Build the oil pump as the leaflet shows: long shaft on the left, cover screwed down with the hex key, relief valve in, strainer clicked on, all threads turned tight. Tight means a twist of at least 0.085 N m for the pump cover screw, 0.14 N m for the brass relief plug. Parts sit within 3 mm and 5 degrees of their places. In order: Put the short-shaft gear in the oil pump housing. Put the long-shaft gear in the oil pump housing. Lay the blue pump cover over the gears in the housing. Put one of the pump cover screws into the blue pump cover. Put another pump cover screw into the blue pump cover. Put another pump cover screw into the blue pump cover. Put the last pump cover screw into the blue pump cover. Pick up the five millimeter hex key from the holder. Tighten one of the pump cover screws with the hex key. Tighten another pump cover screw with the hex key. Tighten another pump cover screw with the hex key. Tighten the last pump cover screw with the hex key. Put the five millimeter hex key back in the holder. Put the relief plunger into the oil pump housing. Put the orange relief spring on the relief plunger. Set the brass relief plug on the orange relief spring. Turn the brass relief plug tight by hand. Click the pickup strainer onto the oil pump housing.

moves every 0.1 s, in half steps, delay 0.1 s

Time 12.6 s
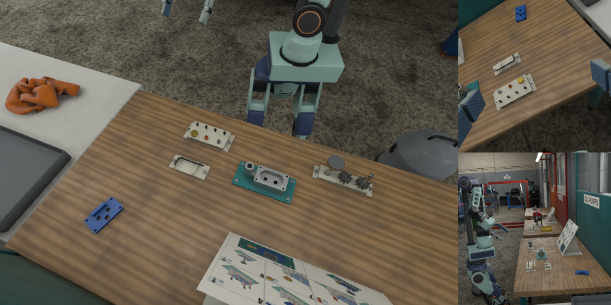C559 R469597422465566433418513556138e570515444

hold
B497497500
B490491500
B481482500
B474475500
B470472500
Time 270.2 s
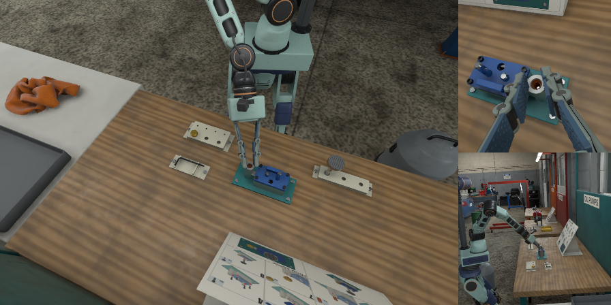C559 R518651331508573432401499487020e481547440

R500498500
R496482507501502498500
R491462516503506497504
R478470527511522493500
R463494535518536489507
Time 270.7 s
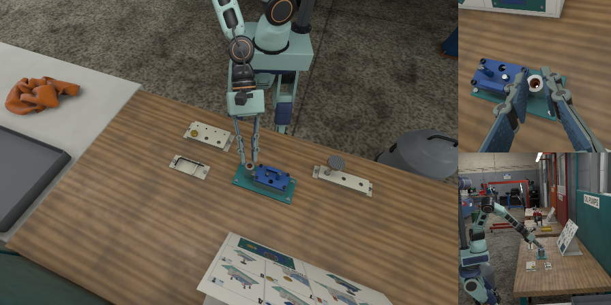C559 R516646333507574433400501491023e486541443

R453510538521544485500e585442494
R449508537521546485500e552466499
R449508537521548485504e512490510
R443510544523550484500
R442512548527554481503
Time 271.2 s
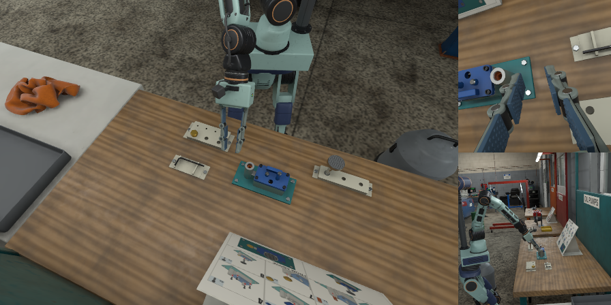C559 R503648343492585448407512535032e501529444

R442512548527556481500
R444512548527556481504
R442510548525554480500
R442510548525554480503
R440512547526554483500
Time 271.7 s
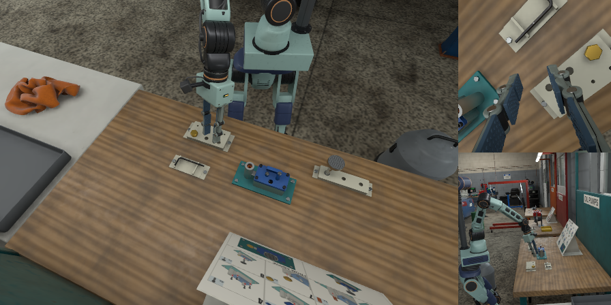C559 R487650357489596475440513579040e494533447

R445510544525552485500
R453508538521544485503
R462506530516536488504
R470506524513528491500
R481504515510520495500
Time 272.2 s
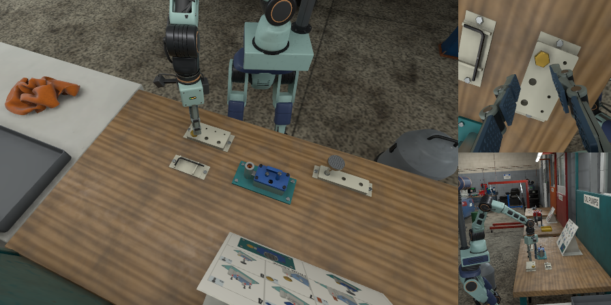C559 R473653368498600499482501598046e487539444

R491502508
hold
hold
hold
R496520499500500500491
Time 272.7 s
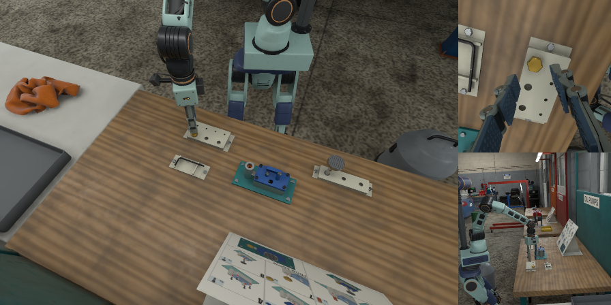C559 R472653369499600501486499599046e486540444

R494538500500502500487e482520490
R496548501e481524488
R498548501e484520485
R500538500499500502500e487516486
R500528500
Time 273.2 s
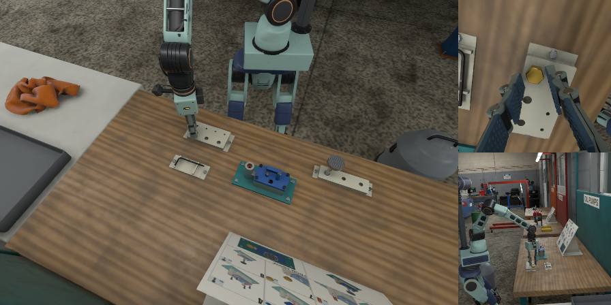C559 R471663370499600501486499599033e483544441

R500514500
R500504500
hold
R500500500500500500480
hold
hold
